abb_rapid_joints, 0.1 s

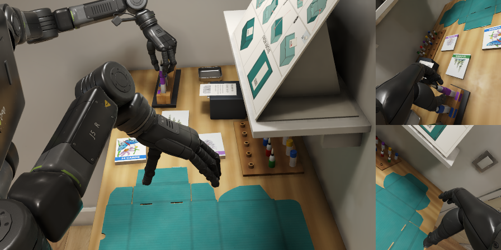R joints 89 60 -78 133 61 -87 72, 407 -199 262, 0 0 -100, 100 0 0, 96, tips 15 -12 123, 21 106 124, 4 106 125, -13 107 122, -28 104 102. L joints 6 69 6 81 99 -77 -61, 398 520 129, 0 0 -100, -68 74 0, 23, tips 15 -28 124, 23 -66 125, 6 -66 125, -10 -40 61, -22 -40 55. Torso joints 314. Base. Camera 384 -882 807, 5 84 -54, 99 -9 -5
T_ROB_R: MoveAbsJ [89.5,60.0,-78.0,133.3,60.8,-86.6,72.2], vmax, fine, tool0;
T_ROB_R: g_MoveTo 96.0;
T_ROB_R: Set_thumb [14.9,-12.1,123.1];
T_ROB_R: Set_index [21.1,105.7,124.2];
T_ROB_R: Set_middle [3.9,106.3,125.3];
T_ROB_R: Set_ring [-12.5,106.7,121.6];
T_ROB_R: Set_little [-28.1,104.4,102.2];
T_ROB_L: MoveAbsJ [5.5,68.7,6.3,80.7,98.7,-77.0,-60.6], vmax, fine, tool0;
T_ROB_L: g_MoveTo 22.7;
T_ROB_L: Set_thumb [15.0,-28.1,124.0];
T_ROB_L: Set_index [23.5,-66.0,125.2];
T_ROB_L: Set_middle [5.7,-65.7,125.1];
T_ROB_L: Set_ring [-9.9,-40.2,61.4];
T_ROB_L: Set_little [-21.7,-40.0,54.6];
Set_torso [313.7];
Set_base [0.0,0.0,0.0];

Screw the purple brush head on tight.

T_ROB_R: MoveAbsJ [89.5,60.0,-78.0,133.3,60.9,-86.7,72.2], vmax, fine, tool0;
T_ROB_L: MoveAbsJ [-10.8,66.2,21.2,93.3,84.7,-65.8,-30.5], vmax, fine, tool0;
T_ROB_L: g_MoveTo 24.0;
T_ROB_L: Set_thumb [14.8,-27.7,123.9];
T_ROB_L: Set_index [23.5,-66.4,125.2];
T_ROB_L: Set_middle [6.7,-66.7,125.1];
T_ROB_L: Set_ring [-10.2,-40.7,62.5];
T_ROB_L: Set_little [-21.7,-40.0,56.6];
Set_base [-0.1,-0.1,0.0];
